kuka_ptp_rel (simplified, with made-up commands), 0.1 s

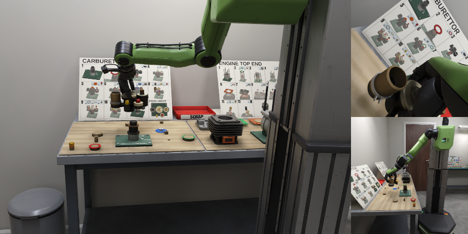R joints -2 41 94 -93 68, 377 -519 131, -24 -11 -97, 31 -95 4, 38, tips 15 21 124, 24 74 125, 6 73 125, -10 42 56. Torso joints 813. Base. Camera 220 719 414, -2 -96 -27, -100 1 4

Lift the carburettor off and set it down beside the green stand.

PTP_REL {A1 2.59, A2 -0.42, A3 -6.25, A4 3.05, A5 0.03}
GRIP(23.3)
